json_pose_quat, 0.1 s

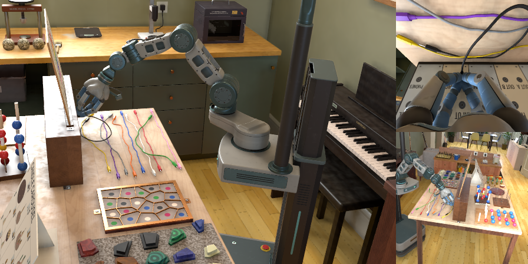R 765 -2 82, 52 27 -81, 18 89 41, 0, tips 0 -11 159, 11 0 160, 0 7 158, -9 0 158. Base. Camera 37 1670 925, 12 -88 -45, -98 -17 7
{"arm": {"position": [0.765, -0.002, 0.082], "rotation": [0.247, 0.145, 0.941, 0.181], "gripper": 0.000, "thumb": [0.000, -0.011, 0.159], "index": [0.011, 0.000, 0.160], "middle": [0.000, 0.007, 0.158], "ring": [-0.009, 0.000, 0.158]}, "base": [0.000, 0.000, 0.000]}

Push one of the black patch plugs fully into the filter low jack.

{"arm": {"position": [0.767, -0.001, 0.083], "rotation": [0.251, 0.145, 0.939, 0.185], "thumb": [0.000, 0.022, 0.136], "index": [-0.034, 0.000, 0.122], "middle": [0.000, -0.034, 0.122], "ring": [0.031, 0.000, 0.124]}}
